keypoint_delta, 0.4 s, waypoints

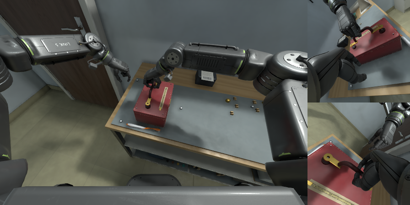R -8 385 391, 5 100 0, -95 5 31, 3, tips 14 26 90, 16 47 92, 6 37 56, -9 34 50, -18 34 45. L -153 383 445, 0 100 0, -100 0 -9, 15, tips 13 -20 104, 13 -59 105, 6 -36 62, -8 -34 55, -18 -33 50. Base. Head 0 52. Camera 1307, 0 79 61, 100 0 0

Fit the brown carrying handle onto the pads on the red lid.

R499506499496500502505500499t502504499i501496498m500500501r500501499l500500500 L500500500496500500505500500t500500500i500499500m500500500r500500499l500500500 B500500500
